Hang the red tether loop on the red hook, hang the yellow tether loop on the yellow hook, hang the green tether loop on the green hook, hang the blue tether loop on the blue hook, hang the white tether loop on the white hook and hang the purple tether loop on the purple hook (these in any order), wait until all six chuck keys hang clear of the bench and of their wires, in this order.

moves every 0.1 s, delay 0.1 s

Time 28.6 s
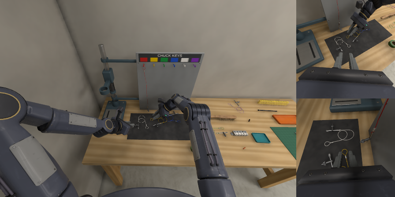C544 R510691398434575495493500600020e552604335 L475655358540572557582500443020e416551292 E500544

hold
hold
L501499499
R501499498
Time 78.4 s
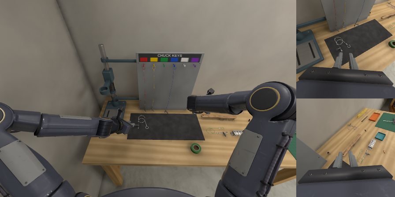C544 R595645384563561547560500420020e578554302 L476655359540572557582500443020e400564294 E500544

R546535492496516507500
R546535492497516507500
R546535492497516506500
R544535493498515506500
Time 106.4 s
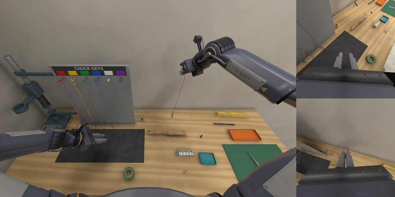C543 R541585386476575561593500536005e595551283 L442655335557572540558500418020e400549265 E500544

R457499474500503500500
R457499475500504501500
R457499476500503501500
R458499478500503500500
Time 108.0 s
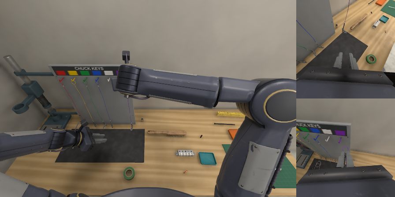C543 R474586364479561576596500526005e562545296 L442655335557572540558500418020e401549265 E500544

R484504500513500504500
R487504499512500503500
R491502498511500503500
R494501498509500502500
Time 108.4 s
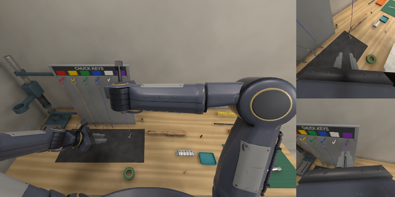C543 R467587364476546585596500527005e557545297 L442655335557572540558500418020e401549265 E500544

R498500498505500501500
hold
hold
hold
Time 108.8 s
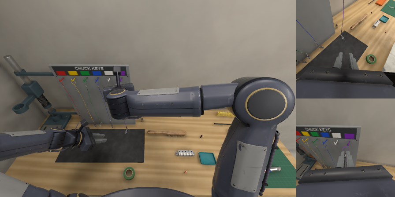C543 R466588364475540588596500527005e555545297 L442655335557572540558500418020e401549265 E500544

hold
R502499499
hold
hold
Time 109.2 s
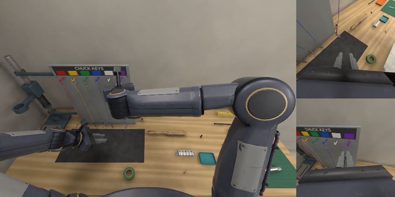C543 R466588364475541588596500527005e555545297 L442655335557572540558500418020e401549265 E500544

R502499498
hold
hold
hold
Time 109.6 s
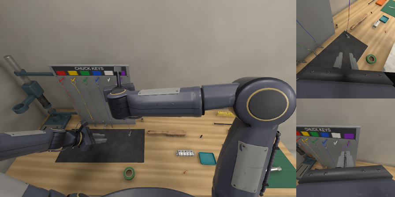C543 R467588364475541588596500527005e556545297 L442655335557572540558500418020e401549265 E500544

hold
hold
R501500506501500501500
R501501513502500501500
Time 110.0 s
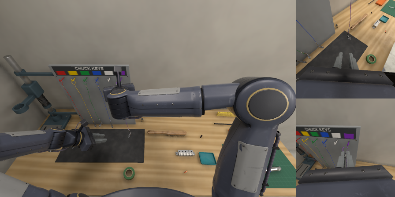C543 R467588364475540588596500527005e556545297 L442655335557572540558500418020e401549265 E500544

R501502516505500501500
R501503515507500502500
R501504513509500503500
R502505512511500503500e496508513
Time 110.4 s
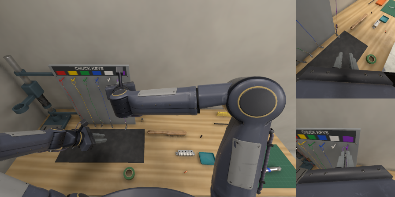C543 R466589371475533591596500527005e554546299 L442655335557572540558500418020e401549265 E500544

R501508508513500503500
R501510505514500504500
R501510502514500504500
R501508501515500504500
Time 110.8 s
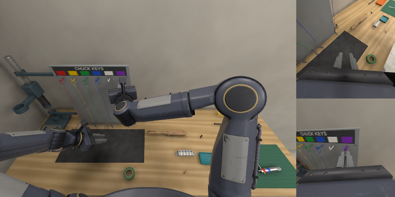C543 R466593374474515595596500527005e552550304 L442655335557572540558500418020e400550265 E500544

R501507502516500504500
R500507502515500504500
R501504501510500503500
hold
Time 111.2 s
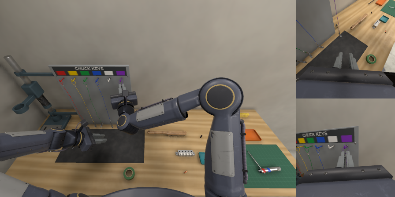C543 R466596375473494596596500527005e547555310 L442655335557572540558500418020e401550265 E500544

hold
hold
hold
hold
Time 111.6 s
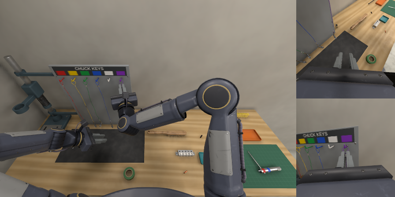C543 R466597375473492596596500527005e546557312 L442655335557572540558500418020e401550265 E500544

hold
hold
hold
R501499499500500500515
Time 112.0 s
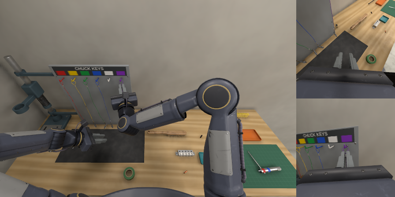C543 R466597375473492596596500527005e546557312 L442655335557572540558500418020e401550265 E500544

R501499497
R501501487497500499500 L498501499499503502500
R502505475493500498500 L495502500497507505500
R507511465488499497500 L491504500496511507500
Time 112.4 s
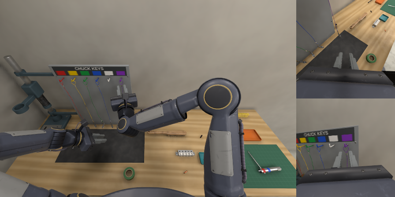C543 R466597372473495596596500527020e547556311 L441656335557573538556500417020e401550266 E500544

R515520462484497496500 L488506501495513509500
R527529472483496495500 L486507501495515511500
R536536485484494495500 L486506501495515512500
R542540495485493495500 L486506501496516512500
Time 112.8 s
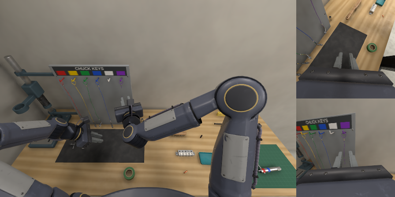C543 R474606360469517594595500531020e553551305 L436658335552582522539500408020e403550271 E500544

R545541498485493495500 L485507502496516512500
R543539499486493494500 L484507502497516512500
R544540499486493494500 L484506502498516512500
R544540499486493494500 L484506502499516512500
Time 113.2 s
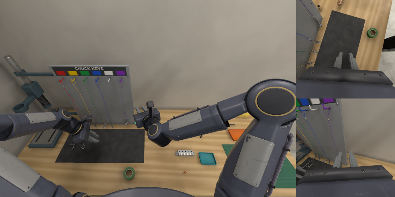C543 R491623359462538584591500541020e570550300 L429661336541591507517500401020e404551277 E500544

R546541499486493493500 L483506503499517511500
R545540499487493493500 L483506504500517511500
R544539499487493493500 L482506504501517511500
R543538498487493492500 L483506504502517510500
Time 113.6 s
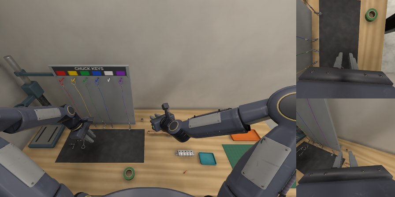C543 R509640359459557572587500550020e583551295 L422664338527596498493500400020e405552282 E500544

R540535498488493493500 L482506504502517509500
R531527498491495494500 L482506504502517509500
R522519499494497496500 L482506505503518509500
R511509499497498498500 L483506505503518508500e497505505
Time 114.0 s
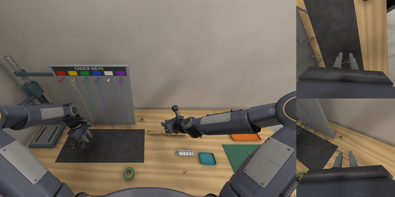C543 R524653359460570558582500557020e589553294 L414667340513599496468500405020e406553286 E500544

L482506506503518507500
L482506506504518507500
R500499499 L482506506505519507500
L482506506504519506500
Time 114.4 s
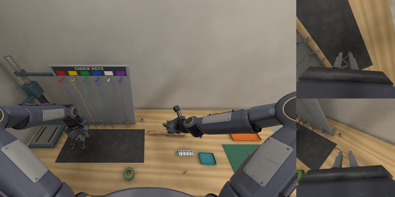C543 R526655359460572557582500558020e589553294 L407670343502600499445500417020e405555288 E500544

L482506507504518505500
L483506507505518504500
L483507506505519504500
L483510506504519504500
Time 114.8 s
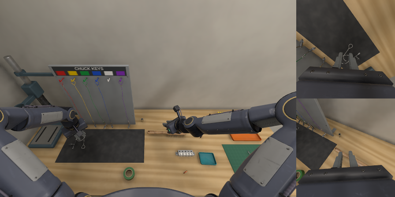C543 R526655359460572557582500558020e589553294 L399672346496600506424500435020e403557288 E500544

L484516507504518503500
L488530505504514502500
L492541503503509501500
L497539500
